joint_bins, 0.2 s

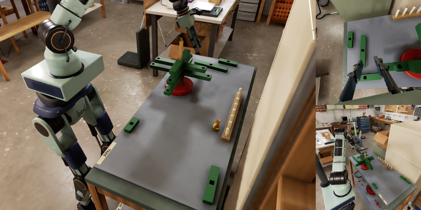R joints -61 44 -3 82 -28 41 70, 449 514 143, 44 6 -89, 15 -99 1, 42. Torso joints 438. Base. Camera 745 -622 707, -32 70 -64, 91 41 -1

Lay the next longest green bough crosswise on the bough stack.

128 161 123 82 135 149 142 77 128 128 128 128
